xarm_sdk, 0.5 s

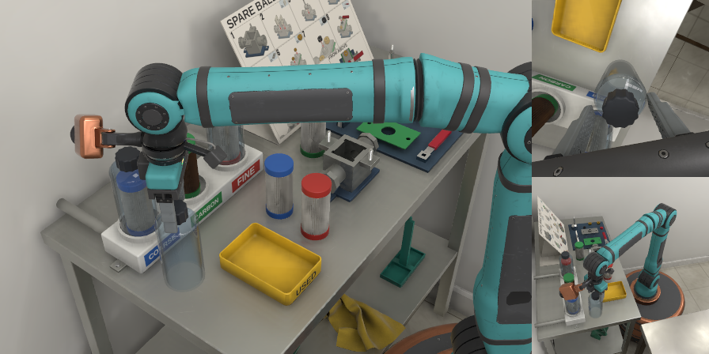R 447 450 1019, 0 0 -100, -76 65 0, 68. Camera -322 812 1815, 61 -44 -66, -60 -80 -2
arm.set_servo_cartesian([447.0, 450.1, 1019.4, 179.9, 0.1, -130.4])
arm.set_gripper_position(528)

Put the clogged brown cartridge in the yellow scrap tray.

arm.set_servo_cartesian([464.4, 424.6, 1063.9, 179.9, 8.8, -133.6])
